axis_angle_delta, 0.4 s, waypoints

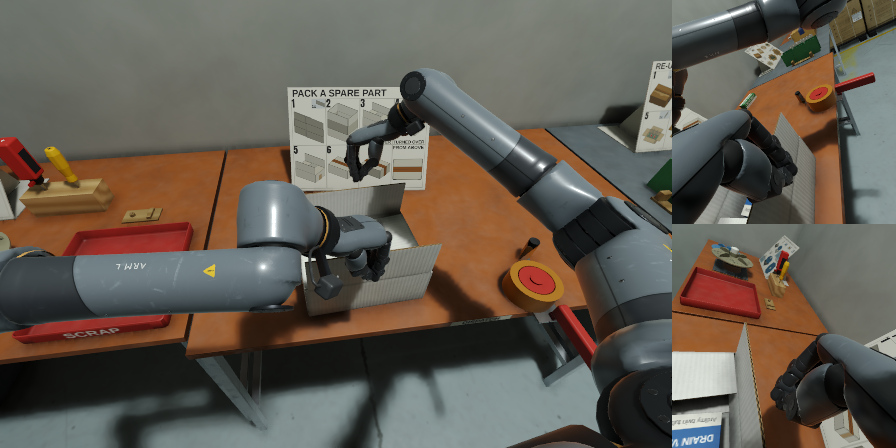R 653 -207 1028, -14 17 -98, 63 77 5, 0, tips 15 46 121, 24 50 124, 6 50 124, -13 51 121. L 393 -145 1034, -4 -17 -99, -39 91 -14, 0, tips 15 -46 121, 24 -51 124, 6 -50 124, -13 -52 121. Base. Head -14 46. Camera 128 -20 1444, 68 -17 -72, -25 -97 0

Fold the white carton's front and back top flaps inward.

right position: -0.3 2.2 -3.0; rotation: -0.20 -0.31 0.93 4.3; thumb: 0.8 3.1 -1.9; index: -0.2 -2.1 -1.2; middle: 0.0 -1.1 -0.6; ring: 0.0 0.1 0.0
left position: 0.1 -2.7 -3.6; rotation: 0.10 -0.39 -0.91 5.8; thumb: 0.7 -3.1 -1.9; index: -0.2 2.2 -1.1; middle: 0.0 1.1 -0.6; ring: 0.0 0.0 0.0
base: 0.0 0.0 0.0
